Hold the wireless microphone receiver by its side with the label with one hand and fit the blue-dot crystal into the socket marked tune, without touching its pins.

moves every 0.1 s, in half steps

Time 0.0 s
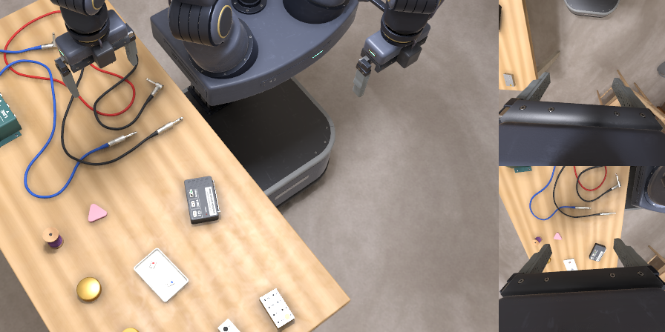C563 R444748421500600500581500559110e473692494 L572749424500600500581500559110e580700502

R500498502500500500460 L500498502
R507510488504492502460
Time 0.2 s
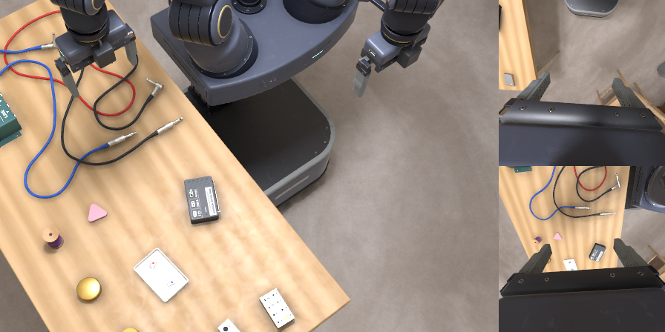C563 R444748421500600500581500559110e473692494 L571749424500600500581500559110e580700502

R514528465510480508460
R520542447511470513500
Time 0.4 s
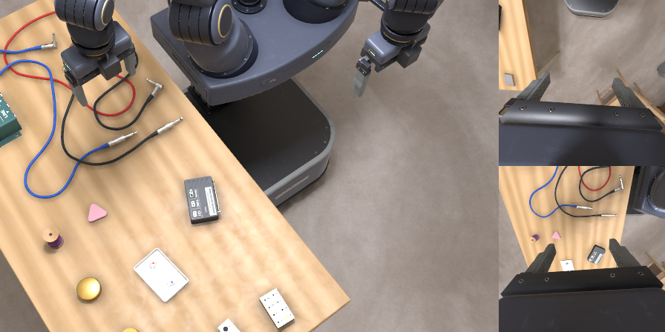C563 R446752416496600504575500566087e471692490 L571749424500600500581500559110e579700501

R523546441513466513460
R523546443511468513460
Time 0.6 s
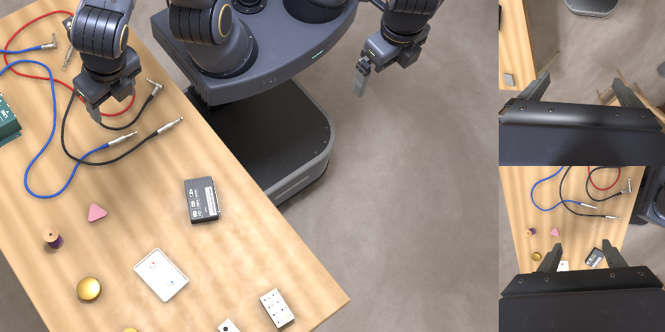C563 R447756411492599507568500573070e468692484 L571749424500600500581500559110e579700501

R521544443511468515460
R523544443509466516460
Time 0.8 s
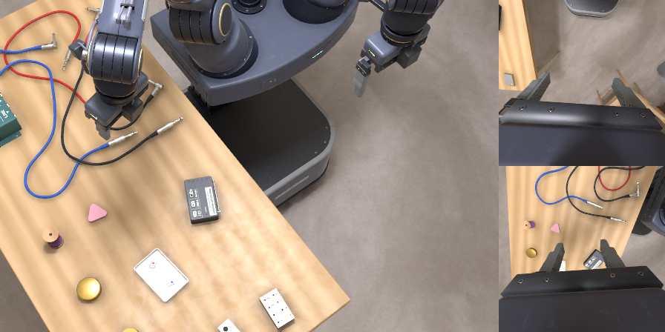C563 R450760405486598511559500580063e465692476 L571749424500600500581500559110e579700501

R523544443509466516460
R523544443507468516467
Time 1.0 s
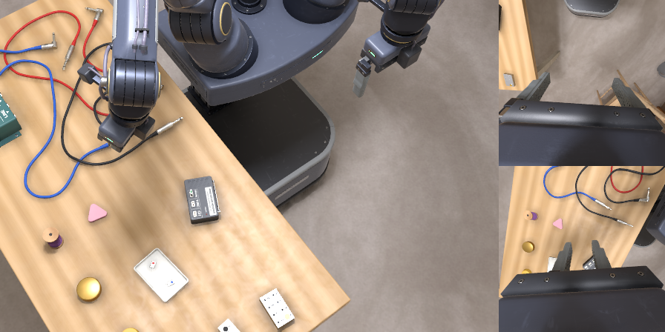C563 R452767397477597512546500589030e463694469 L571749424500600500581500559110e579700501

R523546443507468516500
R523546443505468516500
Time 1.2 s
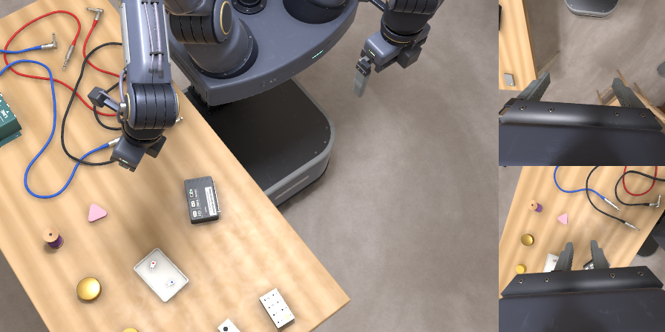C563 R455772391470595512536500593025e461696461 L571749424500600500581500559110e580700502

R523544443505468518500
R521544443503468518500
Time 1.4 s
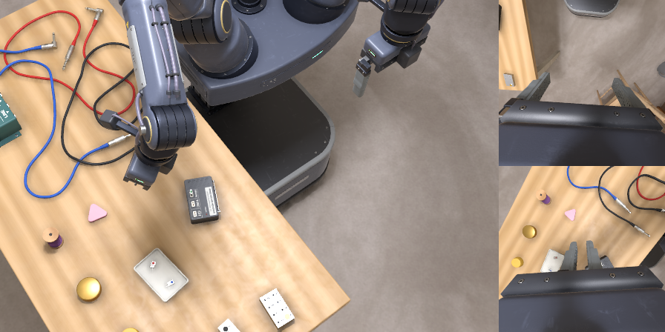C563 R457776385462592510525500597016e461698453 L571749424500600500581500559110e580700502

R521544443503468518500
R523544445501466518500
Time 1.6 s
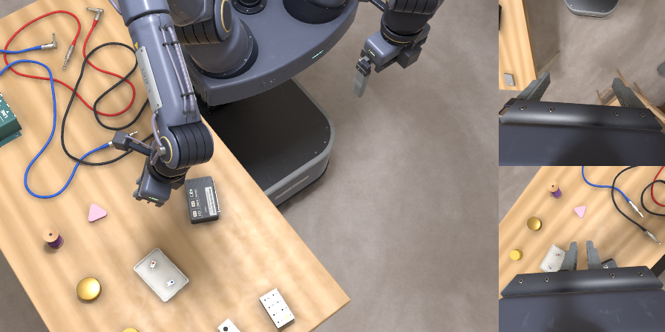C563 R459780380457590507516500599016e461701446 L571749424500600500581500559110e580700502

R523544443501466518500
R523544443499466518500
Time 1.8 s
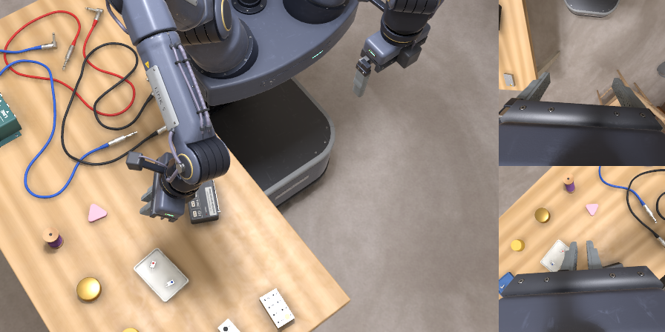C563 R462786372449586501501499600016e462704439 L571749424500600500581500559110e580700502

R521542443497468518500
R523544443497468518500e513536443
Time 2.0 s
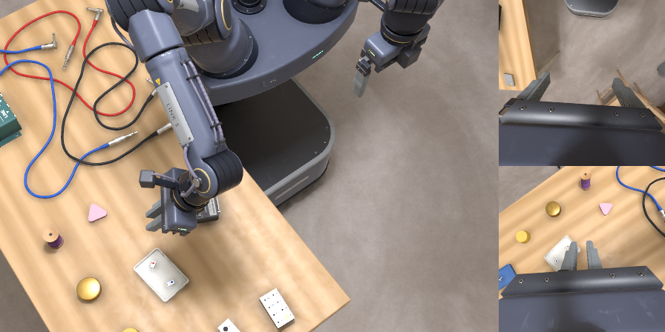C563 R464790367445583495492500600016e464707433 L571749424500600500581500559110e580700502

R521544443497468518500
R521544443495468518500
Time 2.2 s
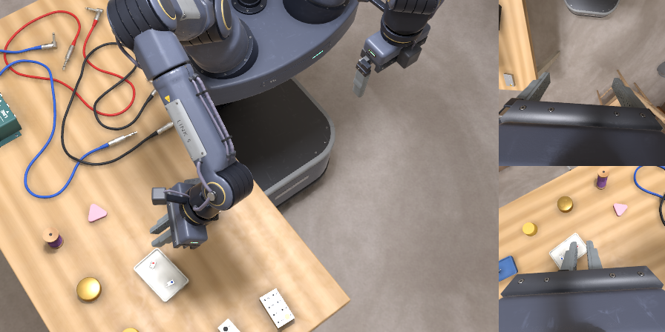C563 R466796359440579487477499597016e465711427 L571749424500600500581500559110e580700502

R523544443493466520500
R523544443491466518500
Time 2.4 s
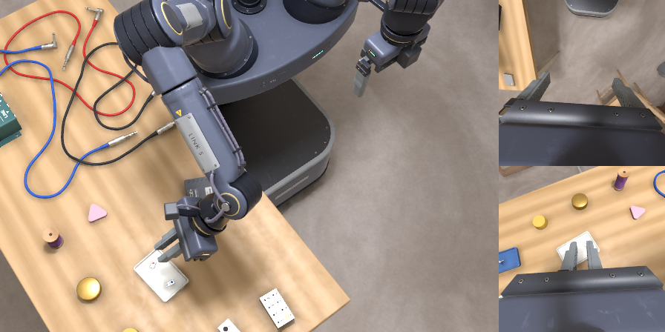C563 R468800355437575480469500595016e468715422 L571749424500600500581500559110e579700502

R523544443491468518500
R516530459493476512500
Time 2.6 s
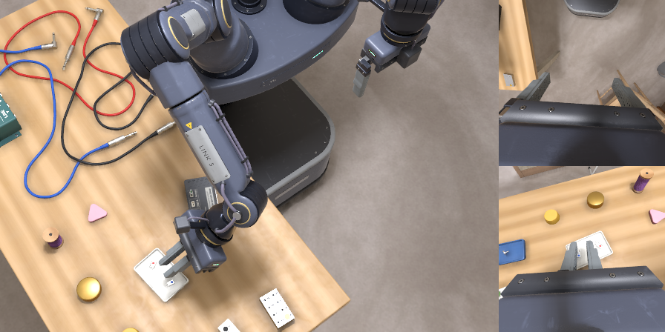C563 R470804349436571470458500591016e470718418 L571749424500600500581500559110e579700502

R509514480
R500500498498496502500
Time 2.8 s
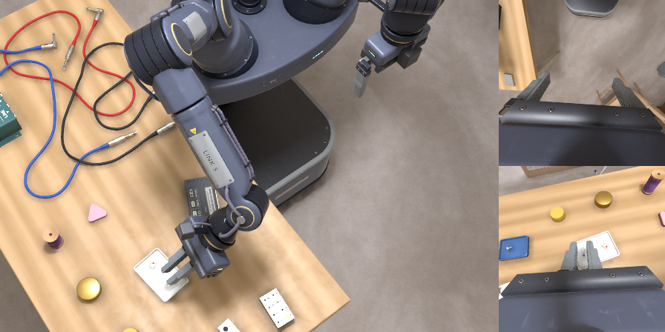C563 R471807346436569466453500588016e471720416 L571749424500600500581500559110e579700502

R500496504
hold
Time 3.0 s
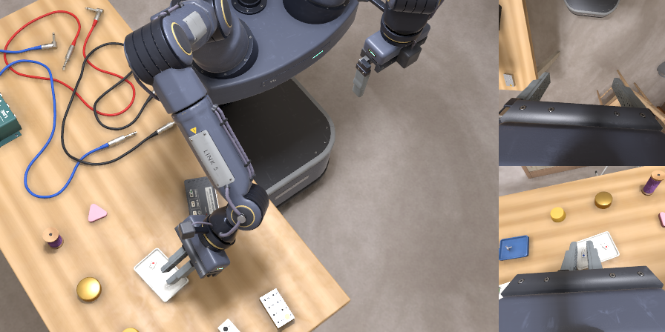C563 R471807346435568466453500588016e471720416 L571749424500600500581500559110e579700502

hold
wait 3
R498496504
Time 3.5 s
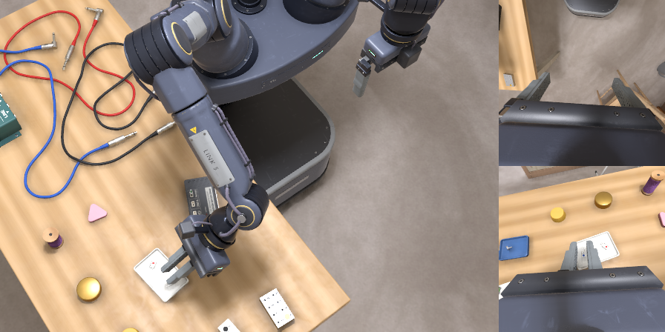C563 R471806346435568466453500588016e471720416 L571749424500600500581500559110e579700502

hold
R500496504
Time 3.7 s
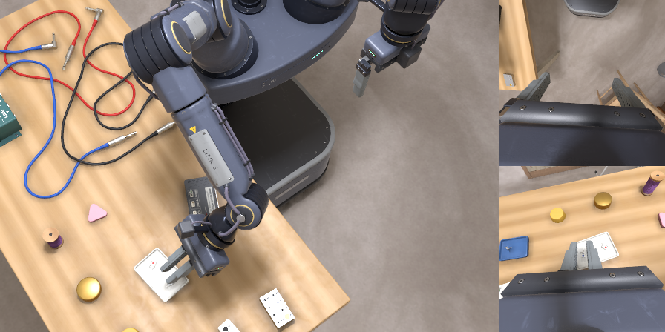C563 R471806346435568466453500588016e471719417 L571749424500600500581500559110e579700502

hold
hold
R502516504496502508500
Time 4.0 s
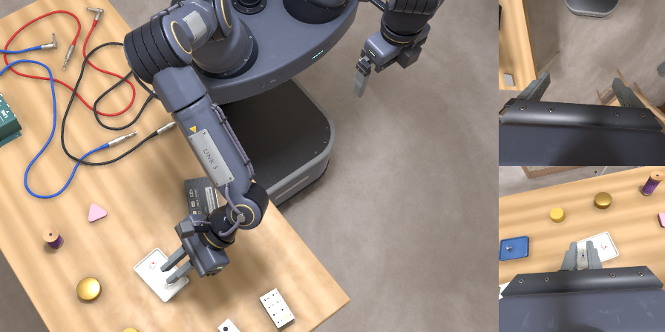C563 R471806346435568465453500588016e471719417 L571749424500600500581500559110e580700502

R502536504491504516500
R504544502491502518500
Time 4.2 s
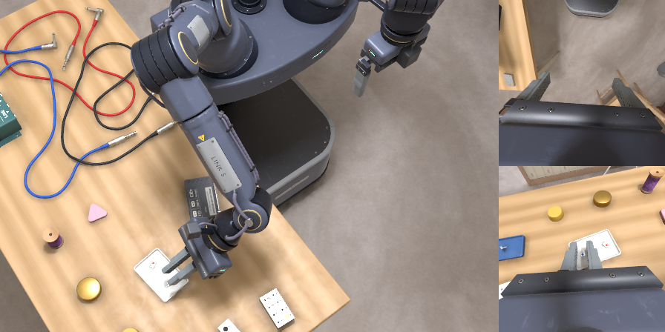C563 R471810346431564465454500589016e474722414 L571749424500600500581500559110e579700502

R502534502493502514500
R500526504496502508500e511528478
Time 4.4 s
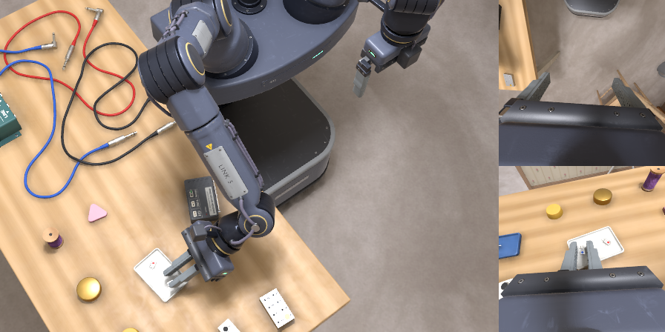C563 R472815346428558464455500589016e477726411 L571749424500600500581500559110e579700502

R500520502
R500514502498500502500
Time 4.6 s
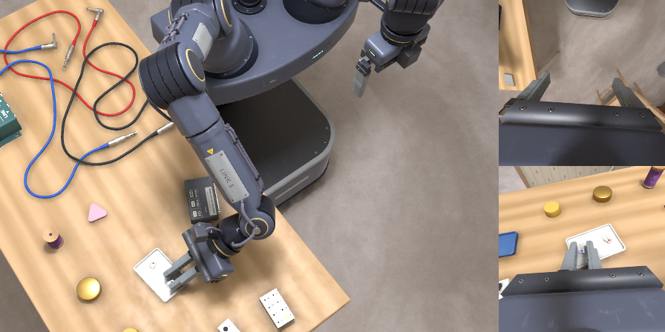C563 R471817346427558464455500590016e477728409 L571749424500600500581500559110e579700502

R502512502
hold
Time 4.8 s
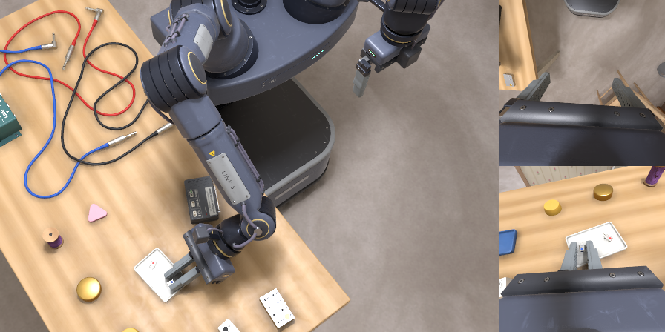C563 R472818346427557463455500589016e477729409 L571749424500600500581500559110e579700502

hold
hold
R500500502500500500484
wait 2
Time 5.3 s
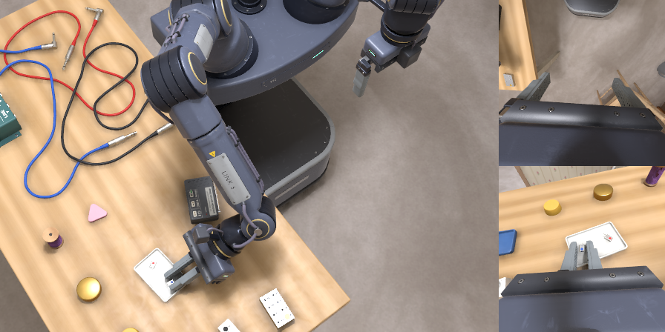C563 R472818346427557463455500589016e478729409 L571749424500600500581500559110e579700502

hold
hold
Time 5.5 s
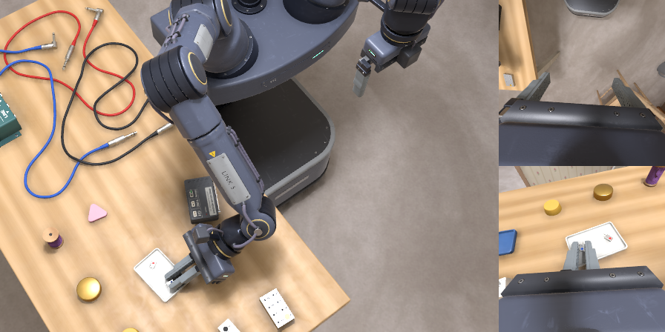C563 R472818346427557463455500589010e478729409 L571749424500600500581500559110e579700502

hold
R500486504502500494500
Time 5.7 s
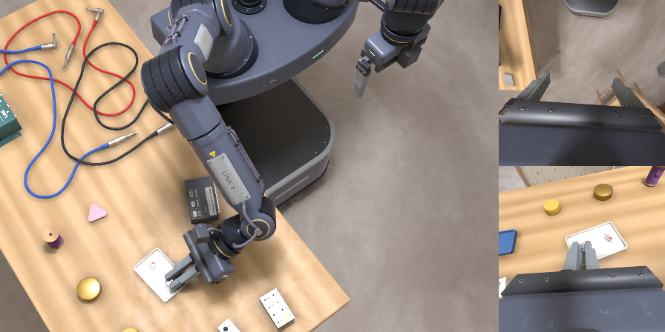C563 R472818346427557463455500589010e478729409 L571749424500600500581500559110e579700502

R502462506507498484500
R501444512511496476500
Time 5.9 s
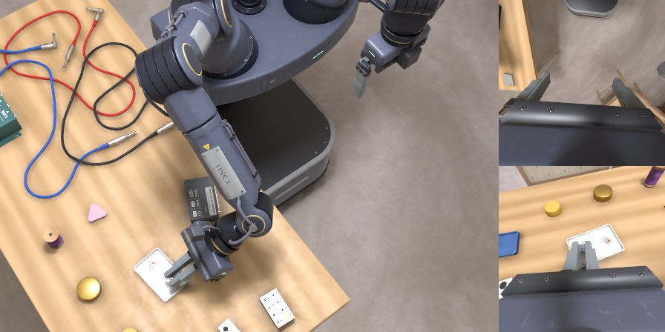C563 R472815346430561464455500589010e475726411 L571749424500600500581500559110e579700502

R503442522515496471500
R503452530517496469500 L486510499504494504500
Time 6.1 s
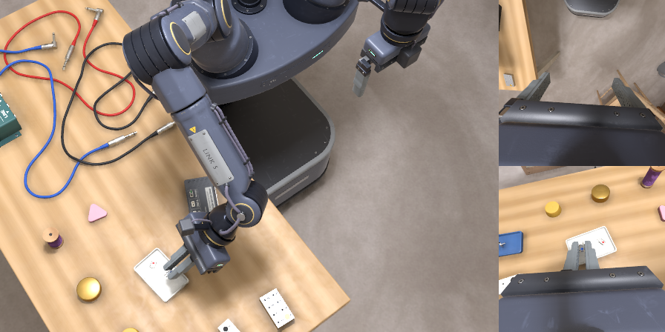C563 R472809348437570466453500588010e471720417 L571749424500600500581500559110e579700502

R504464534517496469500 L461530488512482509500
R506476536517494469500 L443544477515474513500
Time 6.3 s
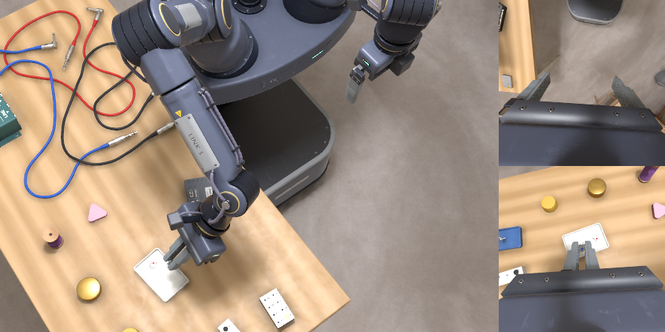C563 R472805352446578470452500588010e467715422 L568752423497600504577500564110e578701498

R506478536520494467500 L435548473517472517500
R508480538520496467500 L437546477515472519500
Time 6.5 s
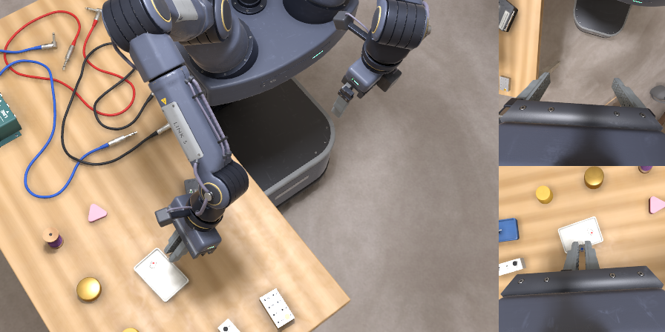C563 R473803356459588476449500586010e463712427 L559758419489599511568500573110e576705492

R508480540520496467500 L435546477515472519500
R506480540519496469500 L435546477513472519500
